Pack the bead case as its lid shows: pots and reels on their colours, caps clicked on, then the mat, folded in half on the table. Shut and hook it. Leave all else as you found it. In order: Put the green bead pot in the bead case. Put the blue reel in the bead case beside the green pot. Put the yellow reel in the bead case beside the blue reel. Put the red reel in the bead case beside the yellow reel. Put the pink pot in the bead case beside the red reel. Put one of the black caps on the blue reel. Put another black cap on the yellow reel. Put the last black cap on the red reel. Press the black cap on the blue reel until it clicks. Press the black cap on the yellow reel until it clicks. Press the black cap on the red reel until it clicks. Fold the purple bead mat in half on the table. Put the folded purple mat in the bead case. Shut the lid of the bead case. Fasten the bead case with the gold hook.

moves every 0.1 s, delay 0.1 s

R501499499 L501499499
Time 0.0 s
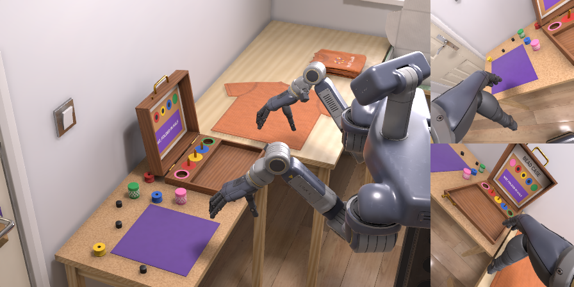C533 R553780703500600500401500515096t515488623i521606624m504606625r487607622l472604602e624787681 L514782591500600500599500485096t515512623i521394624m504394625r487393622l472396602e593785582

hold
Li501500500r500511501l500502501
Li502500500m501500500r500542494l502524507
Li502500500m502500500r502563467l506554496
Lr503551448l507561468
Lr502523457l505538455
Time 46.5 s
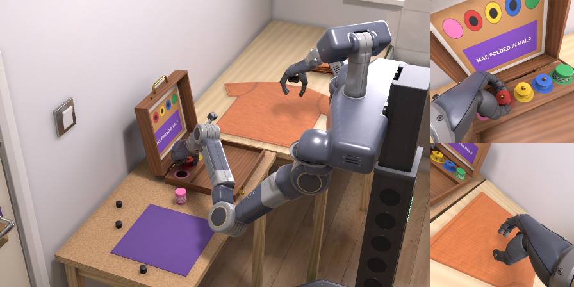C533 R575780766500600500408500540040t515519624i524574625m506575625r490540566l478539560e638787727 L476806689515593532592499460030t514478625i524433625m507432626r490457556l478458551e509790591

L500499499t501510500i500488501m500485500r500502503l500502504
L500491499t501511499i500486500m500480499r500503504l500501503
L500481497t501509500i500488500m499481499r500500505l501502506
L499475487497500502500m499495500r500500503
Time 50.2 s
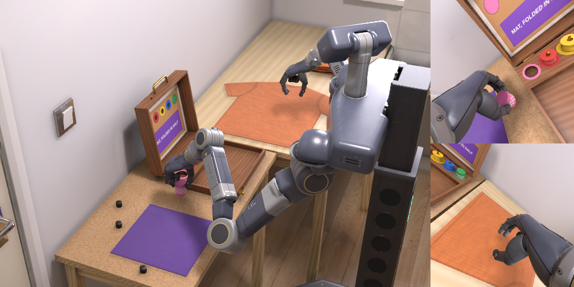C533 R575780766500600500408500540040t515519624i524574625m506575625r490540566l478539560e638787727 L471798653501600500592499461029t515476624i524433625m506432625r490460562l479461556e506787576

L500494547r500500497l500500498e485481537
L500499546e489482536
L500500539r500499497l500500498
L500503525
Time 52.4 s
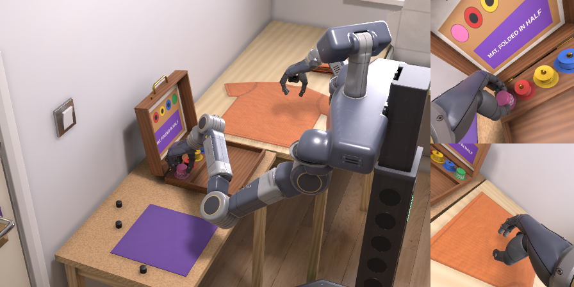C533 R575780766500600500408500540040t515519624i524574625m506575625r490540566l478539560e638787727 L471805676498600500592502461030t515477624i524433625m506432625r490457556l478458551e504783592

Lt500502500i500497500m500497500
Lt500503500i500496500m500496500
L500498498t500507500i500491500m500492500r500501502l500501501
L500489498t500505500r500503503l501503503
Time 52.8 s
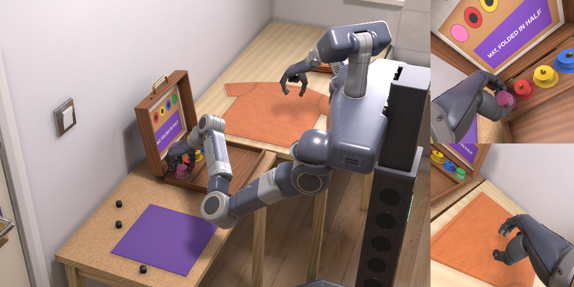C533 R575780766500600500408500540040t515519624i524574625m506575625r490540566l478539560e638787727 L471805676498600500592502461040t515482624i524427625m506426625r490457556l478459551e504783592

L501480496r500502506l501502505
L504476485r500501504
L504478472l500500502e496497482
L494490463r500500502l500500503e499503472
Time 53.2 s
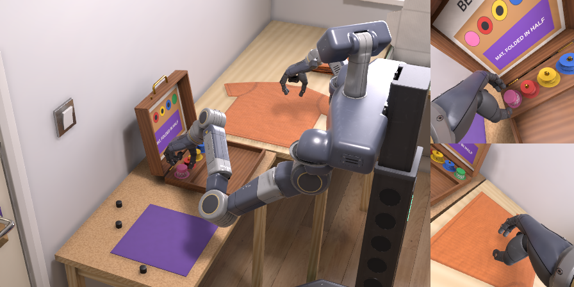C533 R575780766500600500408500540040t515519624i524574625m506575625r490540566l478539560e638787727 L472797672498600500592502461048t515485624i524422625m506422625r490459561l479461556e502781592

L481503460500500499500e503508468
L467509467r500500502l500500503e503505473
L457509476r500500502
L453508480r500500502
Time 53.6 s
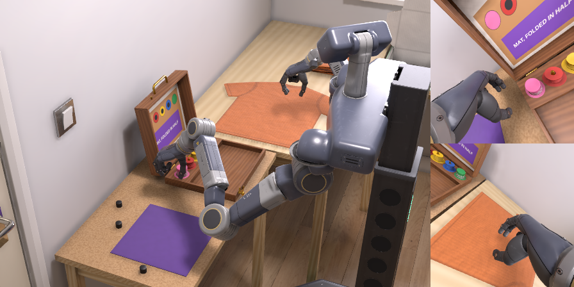C533 R574780766500600500408500540040t515519624i524574625m506575625r490540566l478539560e637787726 L459798656499600500592501461048t515485624i524422625m506422625r490459564l478461559e503782578

L452508481500500499500r500500502l501500501
L452508481
L452507481
L453507481
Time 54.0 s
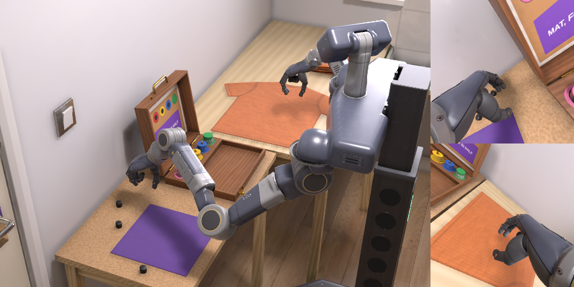C533 R575780766500600500408500540040t515519624i524574625m506575625r490540566l478539560e638787726 L437802648501600500592499461048t515485624i524422625m506422625r490459565l479461560e501779576

L457507482
L467506487
L477503491500500500500e494489502
L489501496
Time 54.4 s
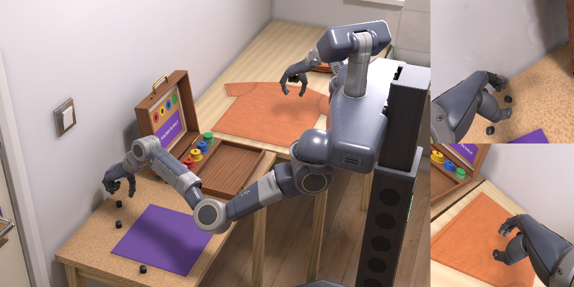C533 R574780766500600500408500540040t515519624i524574625m506575625r490540566l478539560e638787726 L422805643501600500592499461048t515485624i524422625m506422625r490459566l479461560e498774577

hold
hold
L501499499
hold
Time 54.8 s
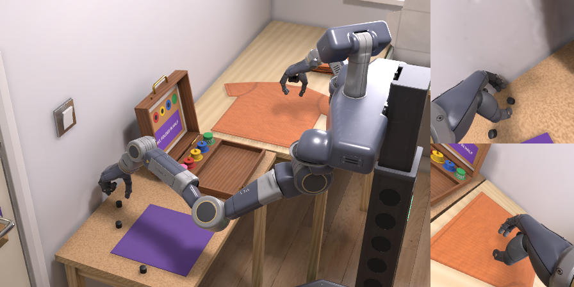C533 R575780766500600500408500540040t515519624i524574625m506575625r490540566l478539560e638787727 L421805642501600500592499461048t515485624i524422625m506422625r490459566l479461560e497773577

hold
L500508499t500496500i500504500m500504500
L500517499t500488500i500512500m500512500
L500521499t500488500m500512500
L501518499t500489500i499512500m500513500
